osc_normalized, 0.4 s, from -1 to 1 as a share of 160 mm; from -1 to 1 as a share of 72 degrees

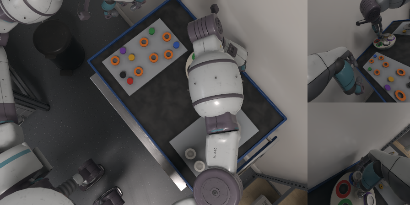R 889 48 84, 1 0 -100, 47 -88 0, 31, tips 21 32 153, 34 83 155, 9 84 154. L 698 391 194, 1 0 -100, -94 35 -1, 24, tips 24 -27 133, 25 -89 135, 8 -54 93. Base. Camera 486 -25 1042, 10 13 -99, 77 -63 0

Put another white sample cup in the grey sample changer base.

[-0.006, 0.002, -0.033, 0.019, -0.042, 0.000, 0.72, 0.000, 0.000, 0.000, 0.000, 0.000, 0.000, 0.000, 0.000, 0.000, 0.000, 0.000, 0.000, 0.000, 0.000, 0.000, 0.61, 0.000, 0.000, 0.000, 0.000, 0.000, 0.000, 0.000, 0.000, 0.000, 0.000, 0.000, 0.000]
